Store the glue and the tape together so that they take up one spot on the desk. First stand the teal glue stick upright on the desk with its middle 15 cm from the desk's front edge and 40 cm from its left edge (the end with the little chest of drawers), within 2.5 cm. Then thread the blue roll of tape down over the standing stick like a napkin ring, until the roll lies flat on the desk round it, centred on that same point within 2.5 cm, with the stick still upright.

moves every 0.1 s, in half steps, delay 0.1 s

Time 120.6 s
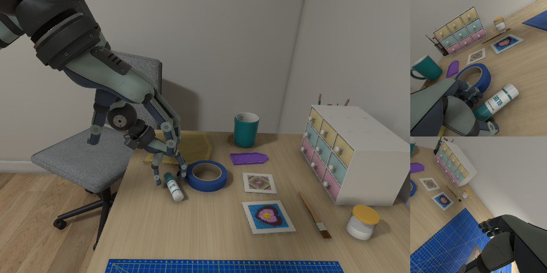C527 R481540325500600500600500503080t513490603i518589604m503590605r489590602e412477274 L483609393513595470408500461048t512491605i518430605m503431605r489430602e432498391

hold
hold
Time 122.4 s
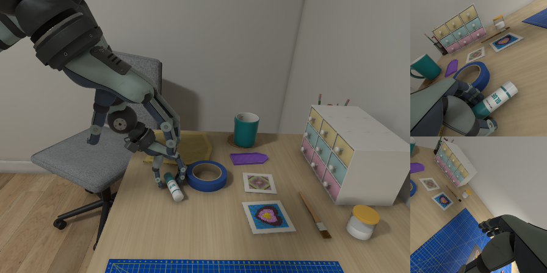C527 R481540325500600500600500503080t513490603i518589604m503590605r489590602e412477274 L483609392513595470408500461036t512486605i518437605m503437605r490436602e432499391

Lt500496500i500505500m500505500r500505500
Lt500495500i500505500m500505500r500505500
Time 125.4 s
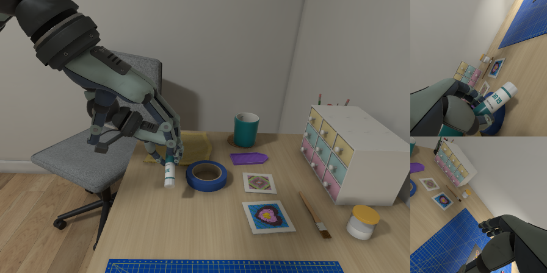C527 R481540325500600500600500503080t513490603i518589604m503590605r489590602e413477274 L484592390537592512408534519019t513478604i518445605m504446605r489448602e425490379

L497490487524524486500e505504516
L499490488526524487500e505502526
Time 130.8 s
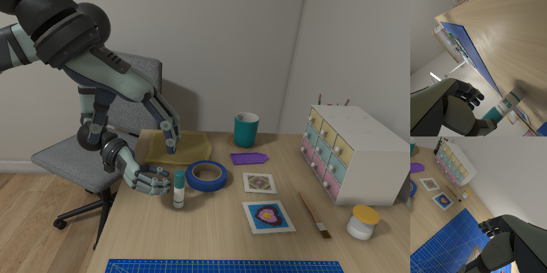C527 R481540325500600500600500503080t513490603i518589604m503590605r489590602e412477274 L482593372594531515485495599042t512488605i518433606m504434606r490434602e438516406

Lt500503500
L498498501
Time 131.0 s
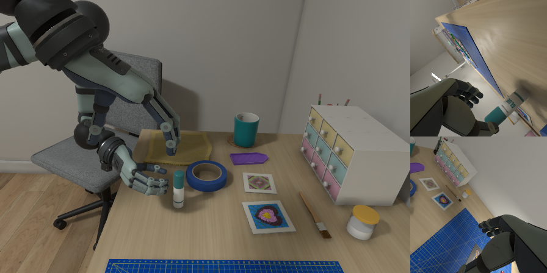C527 R481540325500600500600500503080t513490603i518589604m503590605r489590602e412477274 L481593372594531515485495599048t512491605i518430606m504431606r490431602e439516405

hold
hold
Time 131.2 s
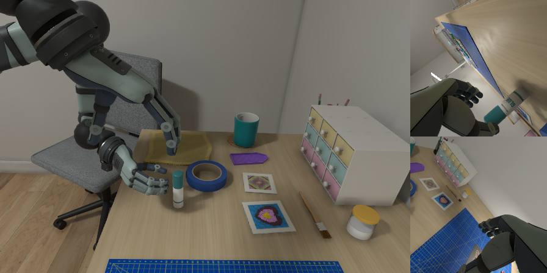C527 R481540325500600500600500503080t513490603i518589604m503590605r489590602e412477274 L481593372594531515485495599048t512491605i518430606m503431606r490430602e439516405

hold
hold
L499482498492494506500e488470504
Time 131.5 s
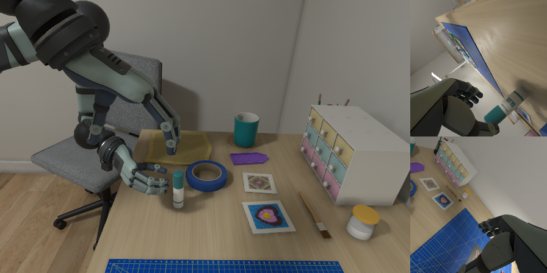C527 R481540325500600500600500503080t513490603i518589604m503590605r489590602e412477274 L481592372594531515485495599049t512492605i518430606m503431606r490430602e438516405

L500462500484488512500e473442508
L501456504480484516500e465428507
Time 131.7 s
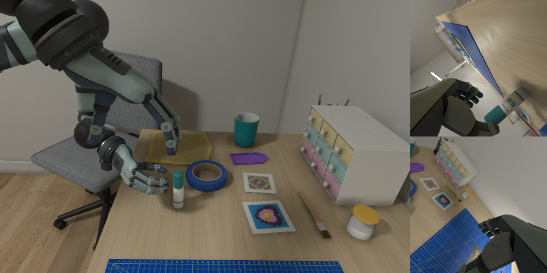C527 R481540325499600500600501503080t513490603i518589604m503590605r489590602e412477274 L482591372593533516484497599049t512492605i518430606m504431606r490430602e437514405

L503458508478482517500e458426502
L508466517476482519500e461434492
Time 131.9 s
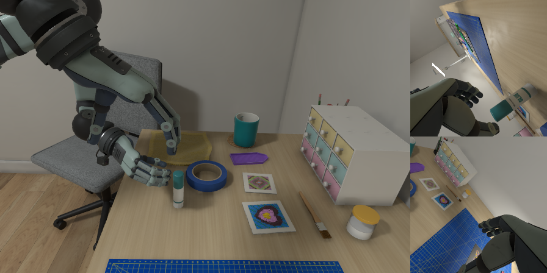C527 R481540325500600500600500503080t513490603i518589604m503590605r489590602e412477274 L482587373590540519478504597049t512492605i518430606m504431606r490430602e434506407

L511476524476482519500
L514488527476482519500
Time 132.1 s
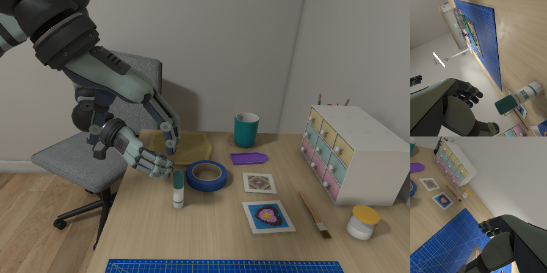C527 R481540325500600500600500503080t513490603i518589604m503590605r489590602e412477274 L483583375585547521471510595049t512492605i518430606m504431606r490430602e429499406

L515494529476482519500
L515496532476480519500
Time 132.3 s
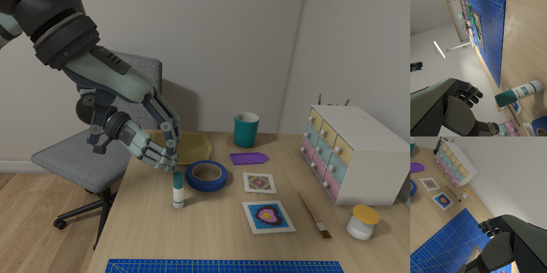C527 R481540325500600500600500503080t513490603i518589604m503590605r489590602e413477274 L485582379579557522461518591049t512492605i518430606m504431606r490430602e425493404

L513498530476480519500
L514498527476482519500
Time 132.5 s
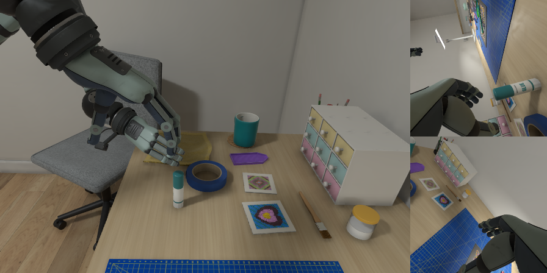C527 R481540325500600500600501503080t513490603i518589604m503590605r489590602e413477274 L486582382573565523453523586049t512492605i518430606m504431606r490430602e423491403

L514498527475482517500
L514500527475482517500
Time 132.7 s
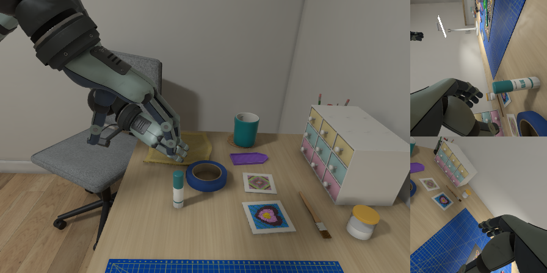C527 R481540325500600500600500503080t513490603i518589604m503590605r489590602e413477274 L488582385567571521446526580049t512492605i518430606m504431606r490430602e422489404

L514500527476482519500
L514498527476480519500
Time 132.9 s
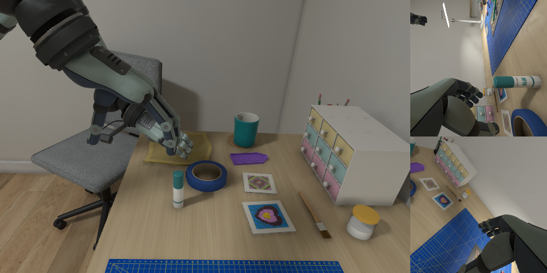C527 R481540325500600500600500503080t513490603i518589604m503590605r489590602e413477274 L490583388560578519439530573049t512492605i518430606m504431606r490430602e421489404

L512498529476480519500
L513500530476482519500
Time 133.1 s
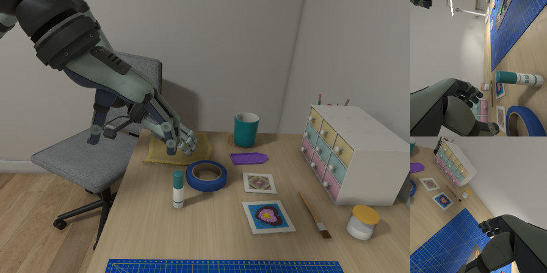C527 R481540325500600500600500503080t513490603i518589604m503590605r489590602e412477274 L491583391553583516431531566049t512492605i518430606m504431606r490430602e420488405

L516504530475482517500
L515508529477482516500
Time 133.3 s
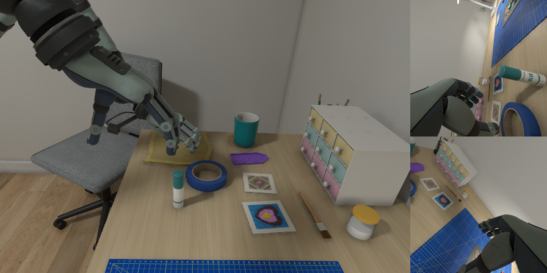C527 R481540325500600500600500503080t513490603i518589604m503590605r489590602e412477274 L492583394548587512426532560049t512492605i518430606m504431606r490430602e420488406

L513514530478482517500
L513522526476482519500
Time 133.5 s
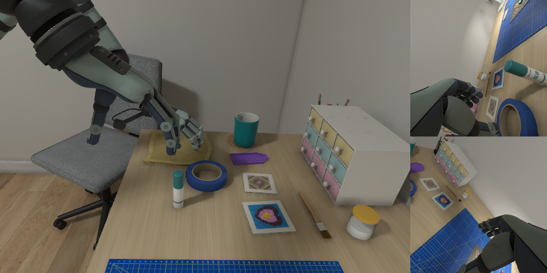C527 R481540325500600500600500503080t513490603i518589604m503590605r489590602e412477274 L494585398540592506419532549049t512492605i518430606m504431606r490430602e421490410

L510528523478482517500
L508538517480484516500
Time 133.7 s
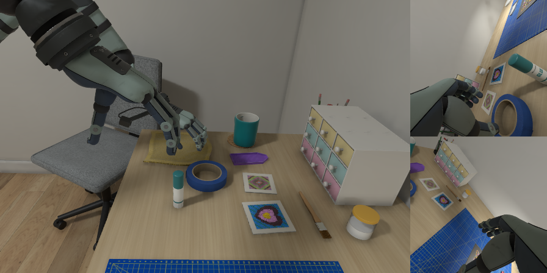C527 R481540325500600500600500503080t513490603i518589604m503590605r489590602e412477274 L496588401532595500414530541049t512492605i518430606m504431606r490430602e422493412

L504546512481486515500
L501546504489490509500
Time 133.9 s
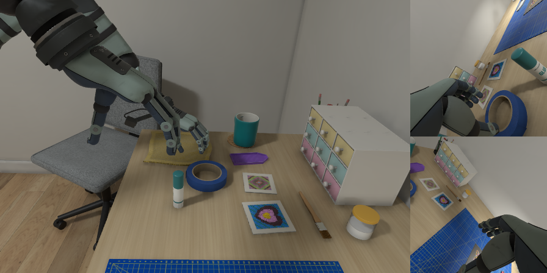C527 R481540325500600500600500503080t513490603i518589604m503590605r489590602e412477274 L497592402527596494410527533049t512492605i518430606m504431606r490430602e425497414

L500536500
L498518497
